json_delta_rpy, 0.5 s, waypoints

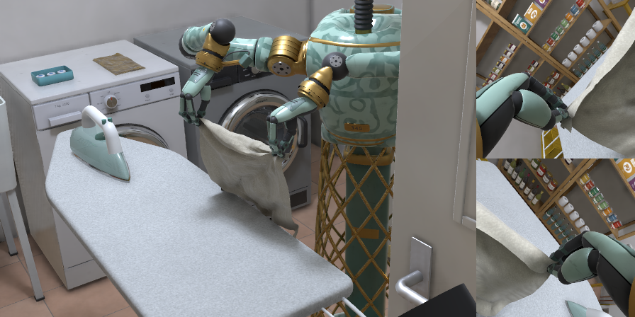R 334 -320 1092, -4 2 -100, 83 -56 -4, 0, tips 12 41 101, 19 46 105, 4 47 103. L 463 -105 1091, 22 -13 -97, -73 64 -25, 0, tips 15 -32 103, 18 -42 105, 4 -35 104. Camera 1613 223 1642, -85 -30 -42, -31 95 -6

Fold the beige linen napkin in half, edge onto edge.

{"right": {"position": {"x": 45.7, "y": -27.9, "z": -28.7}, "rotation": {"roll": -2.5, "pitch": -4.1, "yaw": 0.1}, "thumb": {"thumb_x": 4.3, "thumb_y": 21.7, "thumb_z": -13.0}, "index": {"index_x": -2.6, "index_y": -20.9, "index_z": -11.0}, "middle": {"middle_x": 0.4, "middle_y": -6.0, "middle_z": -3.0}}, "left": {"position": {"x": 45.8, "y": -28.1, "z": -28.7}, "rotation": {"roll": -8.5, "pitch": -14.0, "yaw": 1.1}, "thumb": {"thumb_x": 2.2, "thumb_y": -25.0, "thumb_z": -13.2}, "index": {"index_x": -2.6, "index_y": 20.7, "index_z": -11.4}, "middle": {"middle_x": 1.4, "middle_y": 7.7, "middle_z": -5.2}}}
